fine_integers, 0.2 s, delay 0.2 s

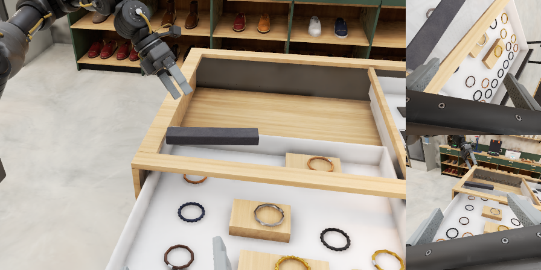R 549 -85 391, -19 97 -16, 90 24 36, 110. L 427 487 307, 60 -23 -76, 41 -73 55, 110. Camera 643 -382 788, -15 81 -56, 98 18 -1
54932,-8511,39084,-9184,-16758,-12480,11000,42689,48655,30702,24669,8244,7370,11000

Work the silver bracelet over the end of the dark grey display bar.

54981,-8554,39081,-9180,-16748,-12476,11000,48968,40890,22699,23777,8916,4328,11000
